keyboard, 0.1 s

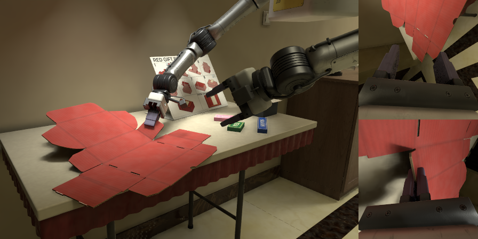R -100 288 981, -28 74 -61, -15 -66 -74, 2. L 98 148 650, -73 53 44, 45 85 -28, 64. Base. Camera 338, 0 27 96, 100 -1 0

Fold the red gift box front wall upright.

R> d2 w1 k1 q1 j3 x2 L> a1 f4 w1
